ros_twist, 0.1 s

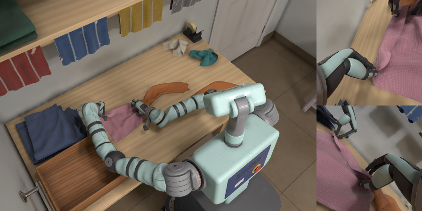R 598 97 828, 56 7 -82, 82 11 57, 30, tips 13 18 105, 18 60 105, 3 61 105. L 680 260 823, 1 -1 -100, -70 71 -2, 0, tips 13 -30 105, 18 -40 105, 3 -37 105. Base. Camera -114 496 2052, 44 -35 -83, -60 -80 2

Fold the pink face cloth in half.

right_twist: {linear: {x: 0.016, y: 0.001, z: 0.002}, angular: {x: 0.02, y: -0.07, z: 0.00}}
right_gripper: {position: 0.023}
right_thumb: {thumb_x: -0.001, thumb_y: 0.066, thumb_z: -0.002}
right_index: {index_x: 0.000, index_y: -0.052, index_z: -0.007}
right_middle: {middle_x: 0.000, middle_y: -0.050, middle_z: -0.004}
left_twist: {linear: {x: 0.000, y: 0.000, z: 0.000}, angular: {x: 0.00, y: 0.00, z: 0.00}}
left_gripper: {position: 0.000}
left_thumb: {thumb_x: 0.000, thumb_y: 0.000, thumb_z: 0.000}
left_index: {index_x: 0.000, index_y: 0.000, index_z: 0.000}
left_middle: {middle_x: 0.000, middle_y: 0.000, middle_z: 0.000}
cmd_vel: {linear: {x: 0.000, y: 0.000}, angular: {z: 0.00}}
